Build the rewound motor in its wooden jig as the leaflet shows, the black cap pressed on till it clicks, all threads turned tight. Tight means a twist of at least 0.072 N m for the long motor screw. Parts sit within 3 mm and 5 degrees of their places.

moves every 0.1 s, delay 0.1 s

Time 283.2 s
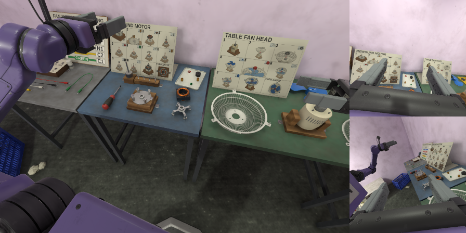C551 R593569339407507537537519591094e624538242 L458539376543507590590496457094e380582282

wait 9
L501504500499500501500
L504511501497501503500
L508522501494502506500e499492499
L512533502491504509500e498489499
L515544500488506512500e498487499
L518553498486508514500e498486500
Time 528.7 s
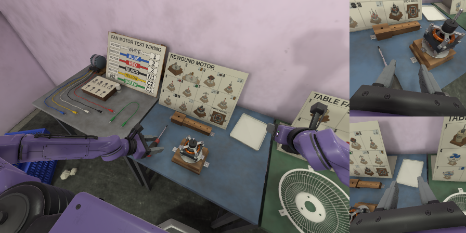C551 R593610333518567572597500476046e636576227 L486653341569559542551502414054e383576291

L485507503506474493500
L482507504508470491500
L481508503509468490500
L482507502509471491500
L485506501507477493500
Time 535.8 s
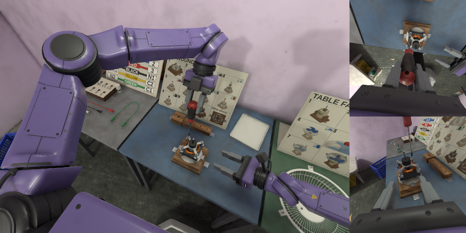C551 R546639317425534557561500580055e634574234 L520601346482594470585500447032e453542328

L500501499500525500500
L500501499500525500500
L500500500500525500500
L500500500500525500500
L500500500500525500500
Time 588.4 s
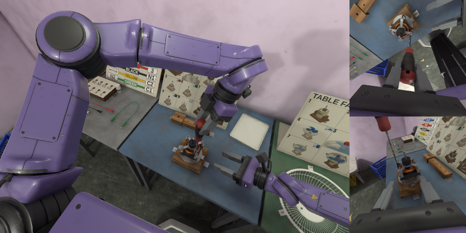C551 R546639317425534557561500580055e634574234 L523598324467594488535500406032e458533323

L476499511500432500500
L478501512500435500500
L482502512499453500500
L486503512
L492503509
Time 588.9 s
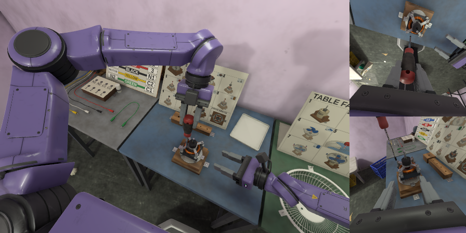C551 R546639317425534557561500580055e635574234 L514598328490594467595499470031e438541327

L497502505500498501500
hold
hold
hold
L499500500
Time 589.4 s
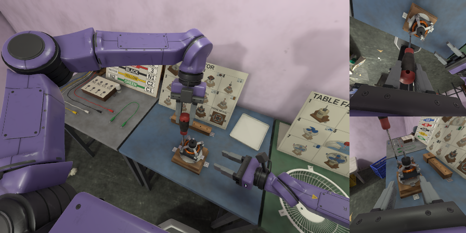C551 R546639317425534557561500580055e634574234 L512599331492594466598500478031e435542327

L499502501
L499505501
L499506500
L499505500500502500500
L499503500500508500500
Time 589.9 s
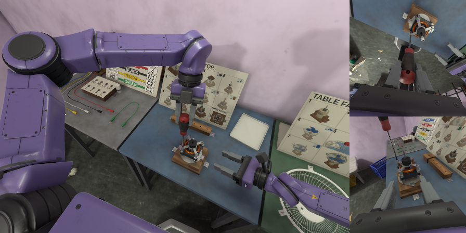C551 R546639317425534557561500580055e634574234 L512600331492594466597500478031e435543327

L500501500500516500500
L500500500500522500500
L500501500500525500500
L500502501500525500500
L499502501501525500500
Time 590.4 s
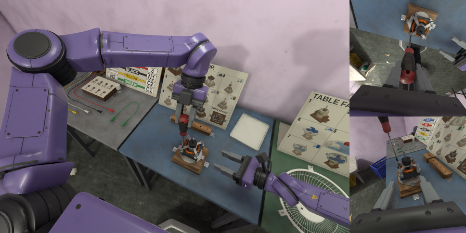C551 R546639317425534557561500580055e634574234 L512601331485594468590500457031e439541327

L499501501500525500500
L499502500501525500500
L499502501500525500500
L500501501501525501500
L500501501500525500500
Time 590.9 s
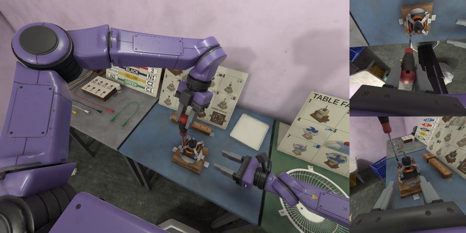C551 R546639317425534557561500580055e634574234 L511601331475594476569500428031e444538326

L500502501501525500500
L499502501500525500500
L499502501500526500500
L499502501500526500500
L500501501501525500500
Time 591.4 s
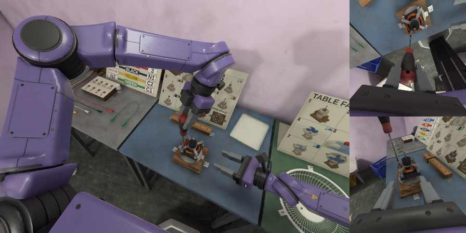C551 R546639317425534557561500580055e634574234 L511601332468594486540500408031e448535325

L500501501501521500500
L500502501500516500500
L500500500500498500500
hold
hold
